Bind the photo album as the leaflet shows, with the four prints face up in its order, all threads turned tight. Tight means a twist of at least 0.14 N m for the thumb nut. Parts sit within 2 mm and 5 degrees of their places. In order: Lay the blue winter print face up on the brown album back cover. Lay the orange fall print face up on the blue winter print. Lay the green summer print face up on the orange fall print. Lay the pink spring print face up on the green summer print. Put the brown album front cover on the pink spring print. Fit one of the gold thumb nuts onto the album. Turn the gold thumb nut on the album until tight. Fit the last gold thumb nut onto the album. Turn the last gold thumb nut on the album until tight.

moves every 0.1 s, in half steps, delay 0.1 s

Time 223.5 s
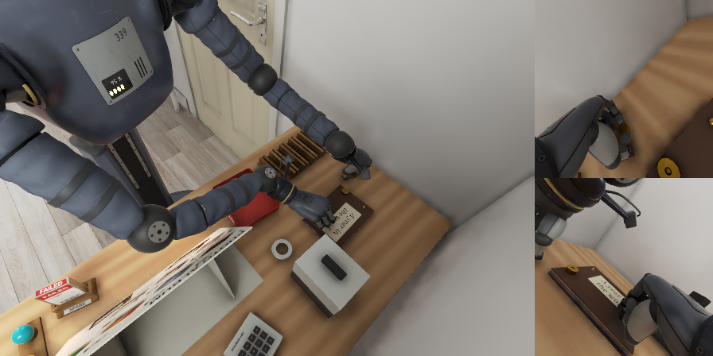C556 R551682334548585479577448464000t521544580i517551625m506544575r490540566l478539560e451630302 L580688379501600500412500452008t518470606i518438608m506456570r491460562l479460556e504633426

Lm500500497r500499497l500499498
L504500498
L504494498
L504486498t500497498m500499498r499499499l500499498
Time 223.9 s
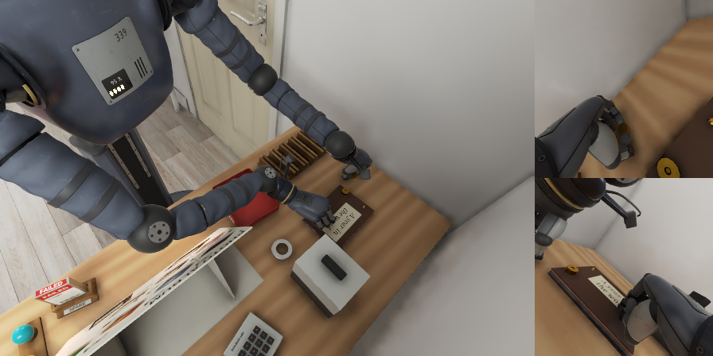C556 R551682334548585479577448464000t521544580i517551625m506544575r490540566l478539560e451630302 L580688379500600500412500452008t518470607i518438608m506456566r491459558l479460554e504633426

L504480498
L504478498
L504478498
L504482498
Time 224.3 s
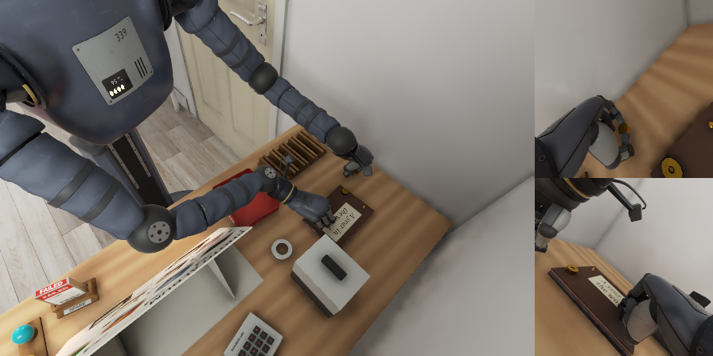C556 R551682334548585479577448464000t521544580i517551625m506544575r490540566l478539560e451630302 L580684379501600500412500452008t518470606i518437608m506455565r490458558l478459552e504632427

L504488498
L504494498
L504498498
hold
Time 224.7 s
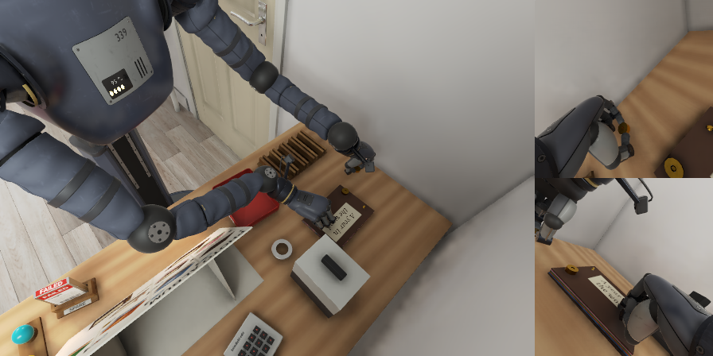C556 R551682334548585479577448464000t521544580i517551625m506544575r490540566l478539560e451630302 L580680379500600500412500452008t518470606i518437608m506455565r490458558l478459552e505632428

hold
hold
Ri501494497 L504500482502492502500
L506494464502484502500
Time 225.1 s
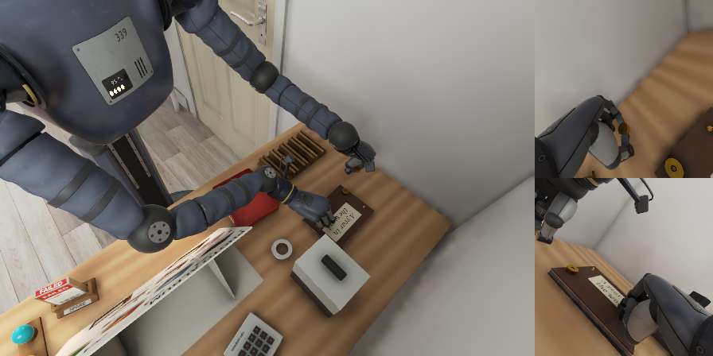C556 R551682334548585479577448464000t521544580i517551625m506544575r490540566l478539560e451630302 L580680379500600500413500451008t518470606i518437608m506455565r490458558l478459552e505631428

L506490444500478500500
L504490436500474500500
L503492432500472500500e517480415
L505498430500472500500
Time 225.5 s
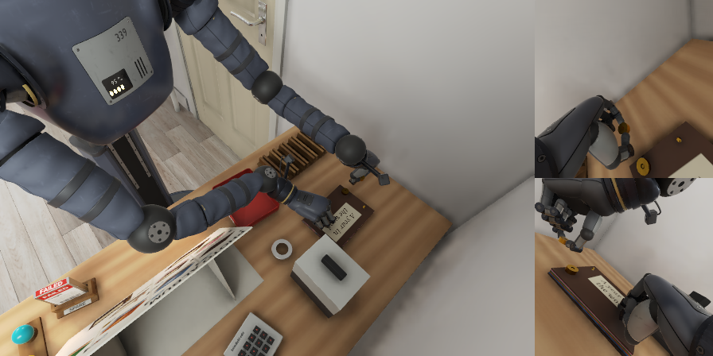C556 R551682334548585479577448464000t521544580i517551625m506544575r490540566l478539560e451630302 L580677365500600500424500435008t518470606i518437608m506455565r490458558l478459552e508629410

L507504430502470500500
L505508432502470500500
L504506442500476500500
L504506458500484500500
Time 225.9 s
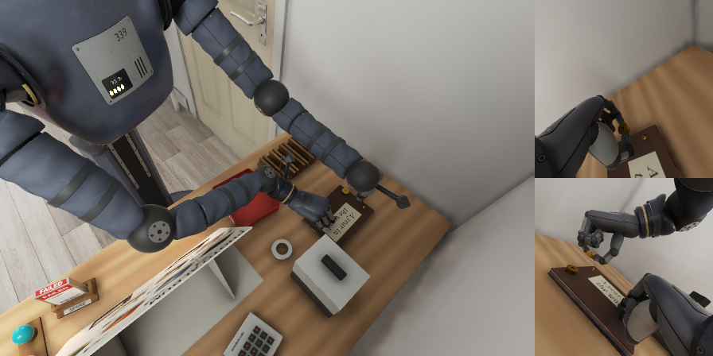C556 R551682334548585479577448464000t521544580i517551625m506544575r490540566l478539560e451630302 L581677352500600500438500422008t518470606i518437608m506455564r490458558l478459552e510623393

L505506474500488500500t499498499i501505498r500499499
L504506484
L505506490500498502500
hold
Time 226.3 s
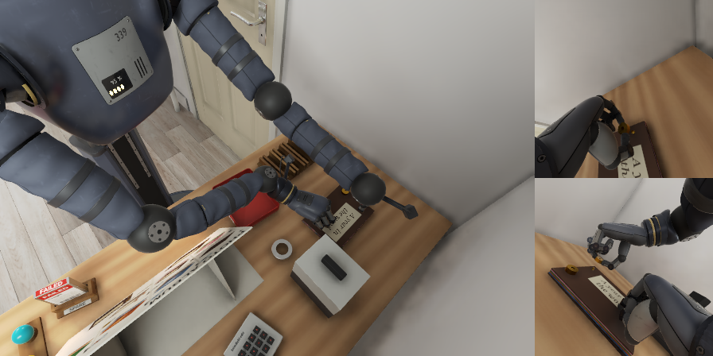C556 R551682334548585479577448464000t521544580i517551625m506544575r490540566l478539560e451630302 L581678347500600500444500417008t517470606i518438608m506455564r490458557l478459552e511617383

L504504498500498500500
hold
hold
L504514500
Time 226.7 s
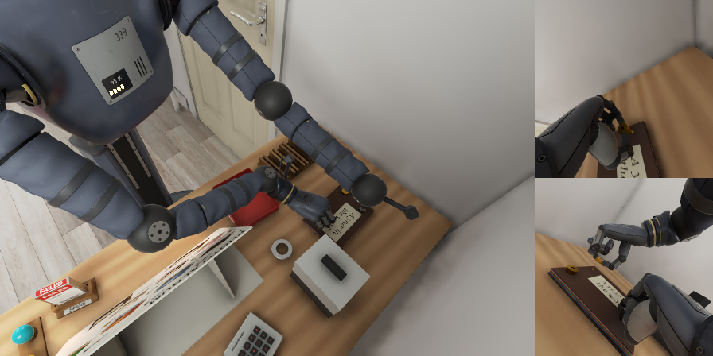C556 R551682334548585479577448464000t521544580i517551625m506544575r490540566l478539560e451630302 L581678347500600500445500417008t517470607i518438608m506455564r490458557l478459552e511616382

L504524500
L506526499
L506522499
L504518498
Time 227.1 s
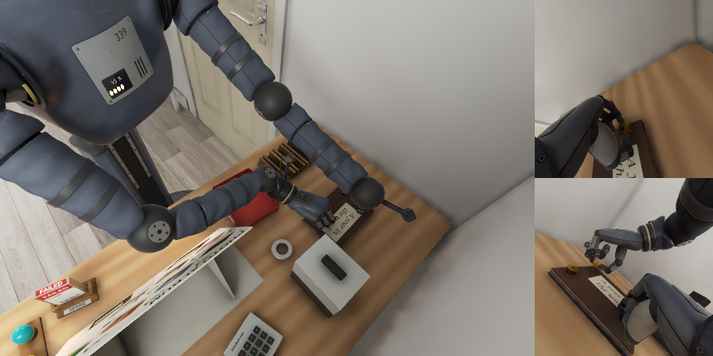C556 R551682334548585479577448464000t521544580i517551625m506544575r490540566l478539560e451630302 L581682347500600500445500417008t517470607i518438608m506455564r490458557l478459552e511615381

L504516498
L504512498
L504508498e506496503
L504508498e508496505
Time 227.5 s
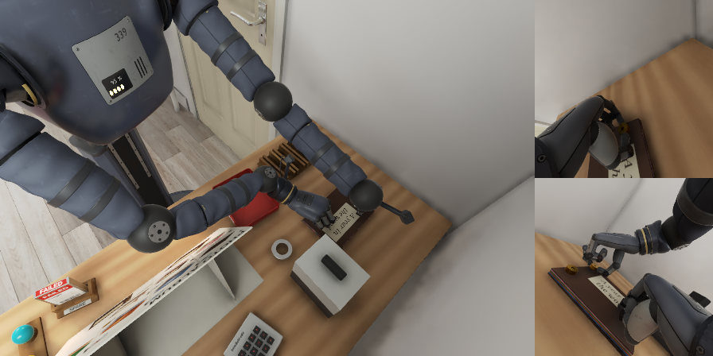C556 R551682334548585479577448464000t521544580i517551625m506544575r490540566l478539560e451630302 L581684347500600500444500417008t517470607i518438608m506455564r490458557l478459552e510614379

Le504498502
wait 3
Lt500498499i501504498
Lt500499500i500501500
Lt500501500i500499500
Lt500502500i500498500
Lt500504500i500497500
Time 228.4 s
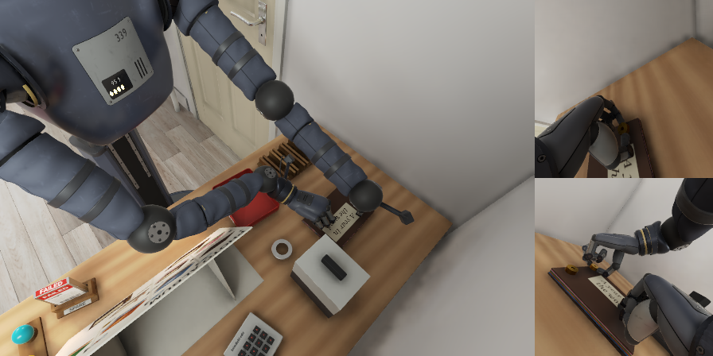C556 R551682334548585479577448464000t521544580i517551625m506544575r490540566l478539560e451630302 L581684347500600500445500417009t517470607i518437608m506455564r490458557l478459552e511613380

Lt499505501i499496500
Lt500504500i499495500m500501504r500500503l500500502
Li499497500m500500506r500500504l500500503
Lt501500499m500500506r500501503l500501504
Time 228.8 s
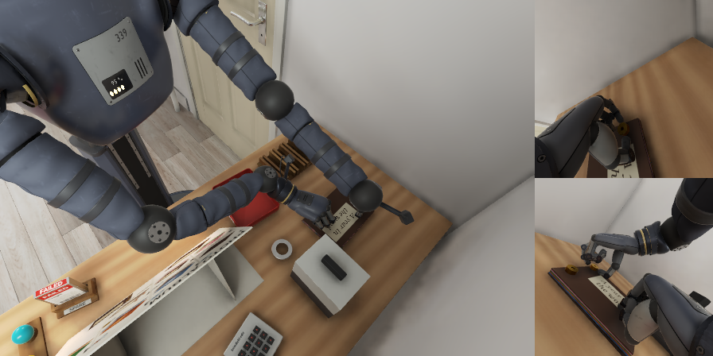C556 R551682334548585479577448464000t521544580i517551625m506544575r490540566l478539560e451630302 L581684347500600500445500417017t516476607i517432608m506456567r490458558l478459553e511613380

Lm500500505r500503504l501502505
Lm500501504r500502504
Lr500501505l501501503
Lr500500502
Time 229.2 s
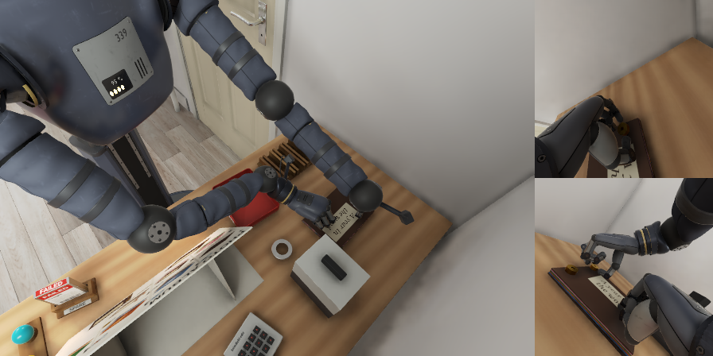C556 R551682334548585479577448464000t521544580i517551625m506544575r490540566l478539560e451630302 L581684347500600500445500417016t517475606i517431608m506456573r490460564l479461558e511613380

Lr500500502l500500501
L504500498
L504498498
L504500498
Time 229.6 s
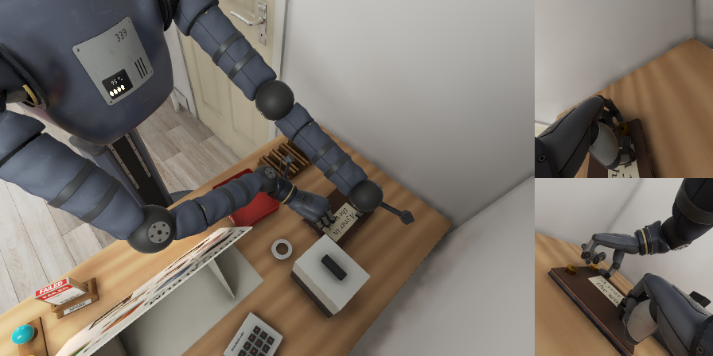C556 R551682334548585479577448464000t521544580i517551625m506544575r490540566l478539560e451630302 L581683347500600500444500417016t517475606i517431608m506457574r490460566l479461559e512613380

hold
hold
L504504498500502502500t501492500i501505500
Lt501490500
L504504500500502500500t500492500i501505500
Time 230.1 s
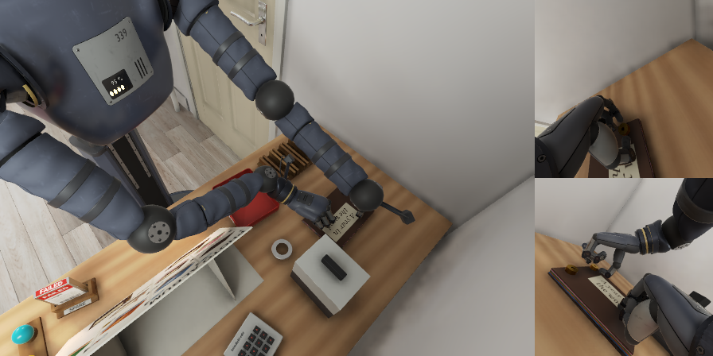C556 R551682334548585479577448464000t521544580i517551625m506544575r490540566l478539560e451630302 L581683347500600500444500417015t517474606i517432608m506457574r490460566l479461559e512613380

L504504500500504500500t499504500i500505500
L504506500t500501498i501505498
L504506500500502500500t501491494i502512493m500500498r500500498l500500498
L502504496500504500500t502480490i504517489m500500497r500500497l501500497
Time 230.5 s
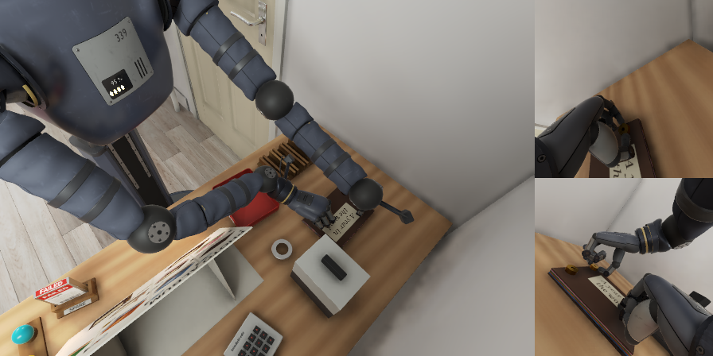C556 R551682334548585479577448464000t521544580i517551625m506544575r490540566l478539560e451630302 L581683347500600500442500418009t517471607i518438608m506457574r490460566l479461559e512615381

L502504496500508500500t502479489i504519488m500500497
L504504498500520502500t503477488i505522487m500500497r500500497l501499497
L504504498500536502500i505522486m500500497r500500497
L506506499500566500500i505522486m500500497l500500498
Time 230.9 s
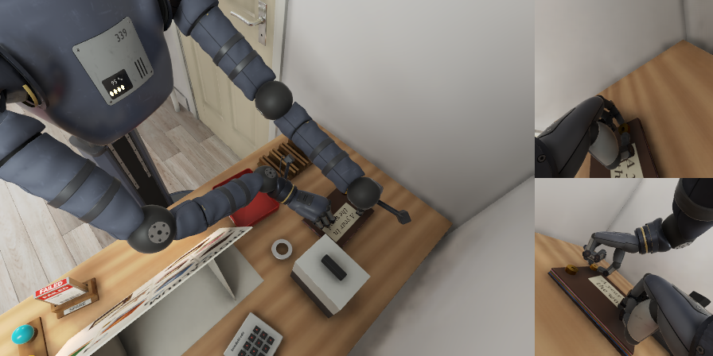C556 R551682334548585479577448464000t521544580i517551625m506544575r490540566l478539560e451630302 L581683347500600500433500425007t518470606i518438608m506457570r490460562l479460556e511620388

L506506499500594500500t502479488i505521487m500500497r500500497l500500498
L506506501500606500500t501480489i504520488m500500497l500500498
L506506499500608500500t501481489i504519488m500500497r500499497l500499498e509510611
L504506498500608500500t501482490m500500497l500499498
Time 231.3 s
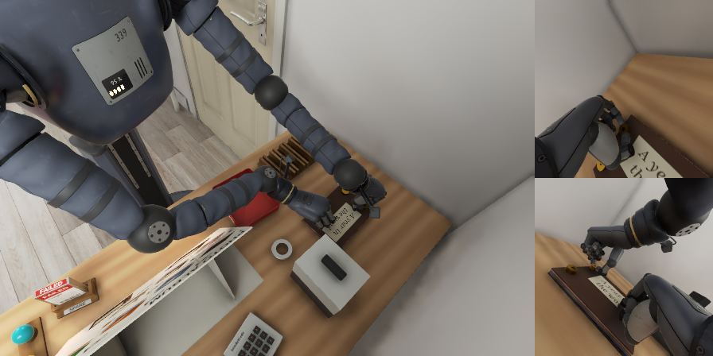C556 R551682334548585479577448464000t521544580i517551625m506544575r490540566l478539560e451630302 L582683347500600500401500484007t518469607i518438608m507457566r490460559l479460553e511627412

L504506498500608500500i503518489m500499498r500499498
L504506498500598502500t501483491i503517489r500499499
L504506498500586502500i503517490m500499499l500499499
L502508498498578502500m500499499r499499499
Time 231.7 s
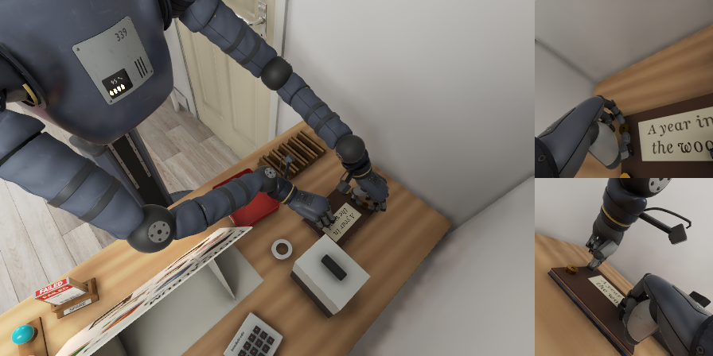C556 R551682334548585479577448464000t521544580i517551625m506544575r490540566l478539560e451630302 L582683347500600501413500550007t518469607i519438608m507456564r490459557l478459552e515623423

L504506498498574502500r499499499e530464505
L504506498500570502500t502484491r500499499
L506506499500570500500r500498499
L506506499500570500500
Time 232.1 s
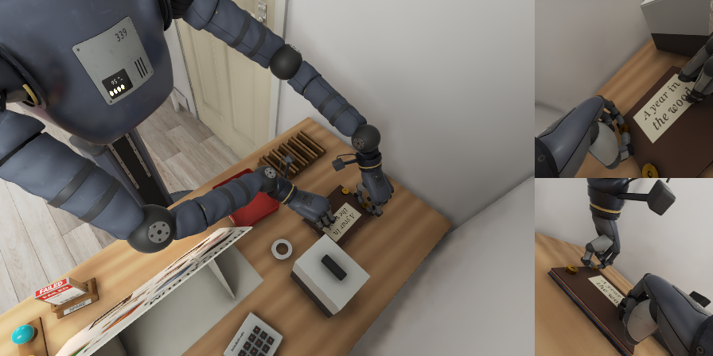C556 R551682334548585479577448464000t521544580i517551625m506544575r490540566l478539560e451630302 L582683347500600501453499588008t518469607i518438608m506455563r490458556l478458551e520616424

L506506499500570500500
L504506498500564502500
L504506498498538502500
hold
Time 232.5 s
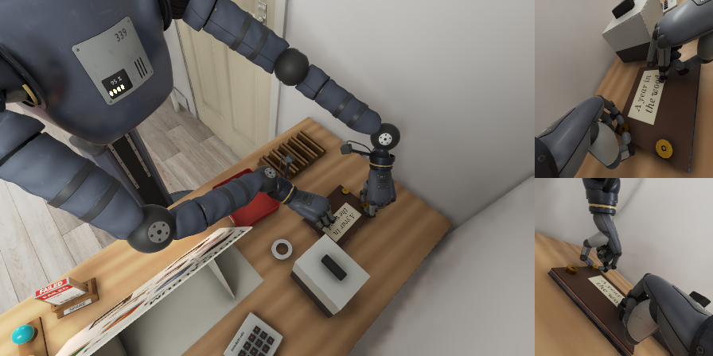C556 R551682334548585479577448464000t521544580i517551625m506544575r490540566l478539560e451630302 L582683346500600500505500600008t519469607i518438608m506455563r490457556l478458551e524610408

Lt500485492i503516490
hold
Lt501490495i500512494
Lt503498499i491502499
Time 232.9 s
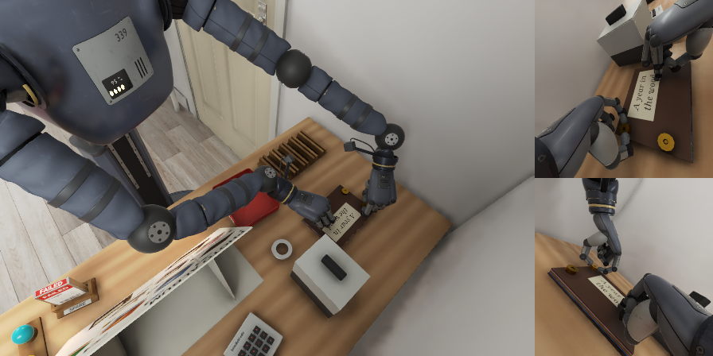C556 R551682334548585479577448464000t521544580i517551625m506544575r490540566l478539560e451630302 L583683346500600499507501600006t515469606i528440608m506455563r490457556l478458551e524610407

L500504500502496500500t504502500i491497500
L504506500502490500500t502503501i497497500
L506506501500480500500t501505500i499496500
L506504501500458500500t500506500i499494500m500500501r500501501l500500501
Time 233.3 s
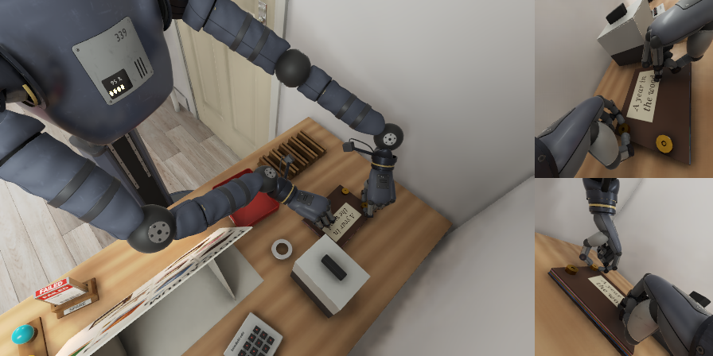C556 R551682334548585479577448464000t521544580i517551625m506544575r490540566l478539560e451630302 L582683347500600500502500600011t518471607i518436609m506455563r490457556l478458551e523612411

L504504500500440500500t500503499i499495499m500501505r500502504l501502503e491516571
L502504500500434500500t499501500i499498499m500502507l501503504e488514563
L502504498500432500500t499500500m500502508r500502506l500501503
L502504496500430500500m500500506r500500504l500501502
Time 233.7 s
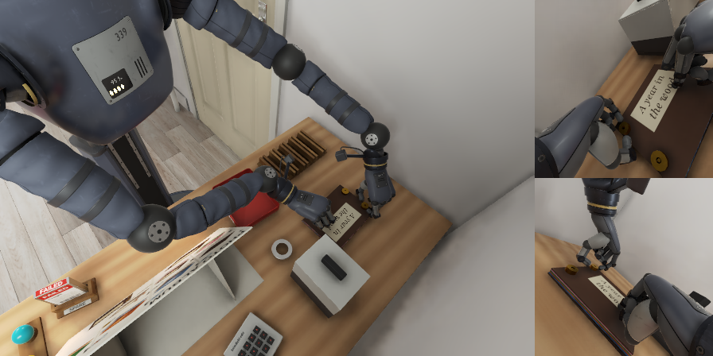C556 R551682334548585479577448464000t521544580i517551625m506544575r490540566l478539560e451630302 L582683347500600501465499594017t518475606i517431608m506456567r490459559l479460554e521615422

L502504498500430500500m500500504r500500504l500500502
L502504498498430502500r500500503
L504504498498424500500m500500502l500500502
L504504498500412500500r500500502
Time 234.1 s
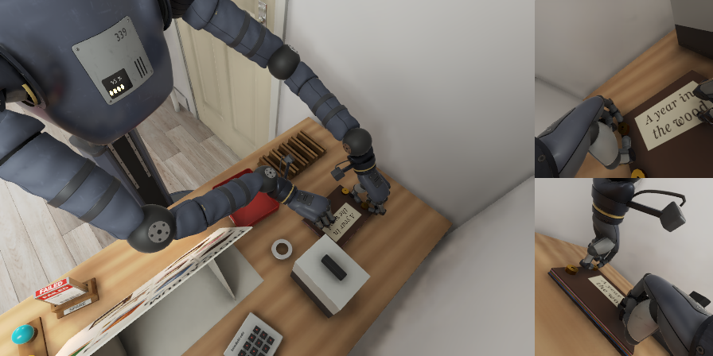C556 R551682334548585479577448464000t521544580i517551625m506544575r490540566l478539560e451630302 L582683347500600500424500565016t517475607i517431608m506457573r490459564l478461556e518618426

L504504498502400500500l501500502
L504504498502396500500r500500501
L504506498502396500500l501500502
L504504498502396500500
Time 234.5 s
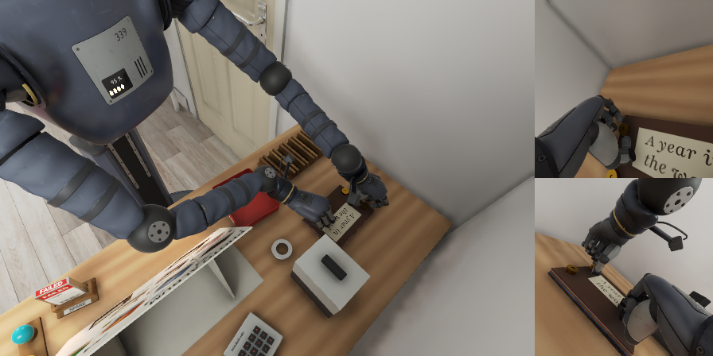C556 R551682334548585479577448464000t521544580i517551625m506544575r490540566l478539560e451630302 L582683347500600499400500490016t517475606i517431608m506457575r490459566l479461559e512626409

L500504498502404502500
L500504496502418502500
L502504498502430500500
L502504498502442500500
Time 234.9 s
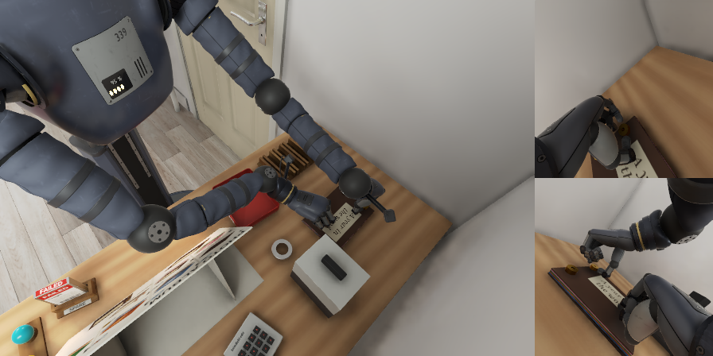C556 R551682334548585479577448464000t521544580i517551625m506544575r490540566l478539560e451630302 L582683347500600499428500431016t517475606i517431608m506457575r490459566l479461560e511619387

L500504498502466502500
L502504498502488502500
hold
hold
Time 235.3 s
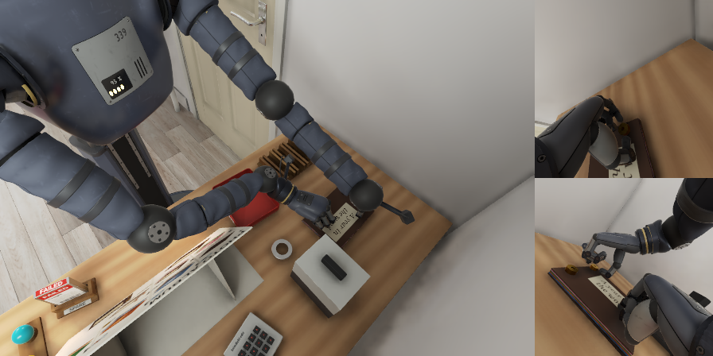C556 R551682334548585479577448464000t521544580i517551625m506544575r490540566l478539560e451630302 L581683347500600500445500417016t517475606i517431608m506457575r490459566l479461560e512613380

L502502498500502500500t500495500i500505500
Lt500490500
L502506498500502502500t500496500i500505500
L504506498500504502500t501499500i501505500
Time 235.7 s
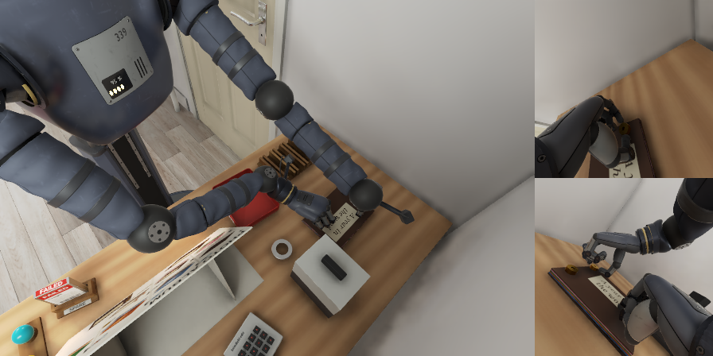C556 R551682334548585479577448464000t521544580i517551625m506544575r490540566l478539560e451630302 L581683347501600500444500417011t517471607i517435608m506457575r490459566l479461560e511614381

Lt500505499i500501499
L504504498500502500500t501495497i502508496m500500498r500500499l500500499
L504504498500504500500t501485493i503516491m500500497r500500497l500500497
L504504498500508500500t502479489i504520487m500500497
